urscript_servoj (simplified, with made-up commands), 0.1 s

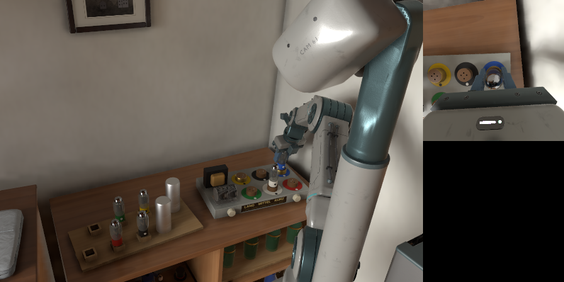R joints 44 63 14 61 -1 38 -32, 674 -412 100, 36 -5 -93, -11 -99 1, 35. Torso joints 495. Base. Camera -322 501 921, 74 -44 -50, -50 -87 3
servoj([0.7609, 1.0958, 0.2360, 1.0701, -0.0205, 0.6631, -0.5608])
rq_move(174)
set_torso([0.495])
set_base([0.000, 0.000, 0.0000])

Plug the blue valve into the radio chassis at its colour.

servoj([0.7590, 1.0961, 0.2340, 1.0624, -0.0207, 0.6791, -0.5581])
rq_move(130)
set_base([0.000, 0.000, -0.0001])
